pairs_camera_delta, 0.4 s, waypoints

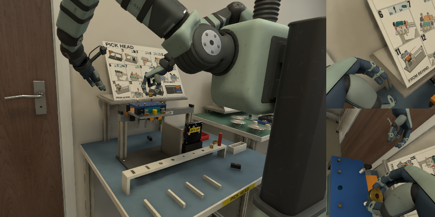R -50 -64 770, -7 99 14, -98 -9 18, 21, tips 12 22 104, 20 55 105, 6 57 105, -9 37 47. L -250 -87 769, 46 77 43, 47 20 -86, 30, tips 12 -18 104, 20 -61 105, 6 -61 105, -9 -34 55. Base. Camera 401, 5 -98 -21

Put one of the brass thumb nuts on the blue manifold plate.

R: position x=+3 y=+5 z=+3 rotation rx=+0.2 ry=+0.2 rz=-0.9 grip=-14 thumb thumb_x=+0 thumb_y=+8 thumb_z=-2 index index_x=-1 index_y=-4 index_z=-1 middle middle_x=+0 middle_y=-5 middle_z=-1 ring ring_x=+0 ring_y=+0 ring_z=+0 | L: position x=+0 y=+0 z=+0 grip=+1 thumb thumb_x=+0 thumb_y=+0 thumb_z=+0 index index_x=+0 index_y=+0 index_z=+0 middle middle_x=+0 middle_y=+0 middle_z=+0 ring ring_x=+0 ring_y=+0 ring_z=+0 | base forward=+0 left=+0 turn_left=+0.0
